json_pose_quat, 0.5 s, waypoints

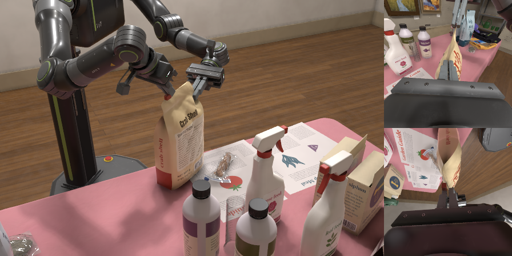R 575 -428 1063, 17 57 -80, -96 28 0, 4. L 600 -306 995, -5 -97 -25, -100 5 0, 2. Camera 995 -1343 1562, -31 79 -52, 94 35 -1
{"right": {"position": [0.575, -0.428, 1.063], "rotation": [0.252, -0.569, 0.760, 0.187], "gripper": 0.004}, "left": {"position": [0.600, -0.306, 0.995], "rotation": [0.445, 0.545, -0.573, 0.420], "gripper": 0.002}}

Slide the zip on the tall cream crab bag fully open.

{"right": {"position": [0.571, -0.444, 1.061], "rotation": [0.246, -0.567, 0.765, 0.181], "gripper": 0.007}, "left": {"position": [0.601, -0.304, 0.993], "rotation": [0.443, 0.545, -0.572, 0.423], "gripper": 0.000}}
